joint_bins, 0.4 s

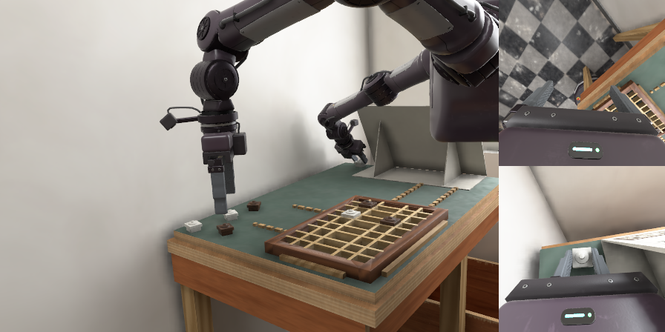R joints 67 42 -111 10 -66 -16 4, 414 -751 54, -31 -65 -69, -91 42 0, 37. L joints 136 56 -142 99 -75 21 143, 477 372 237, 0 0 -100, 31 -95 0, 110. Torso joints 763. Base. Camera 128 1055 462, 39 -89 -22, -92 -38 -8

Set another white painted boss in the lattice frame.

148 140 92 170 118 140 161 62 128 128 128 128 128 128 128 255 128 128 128 128
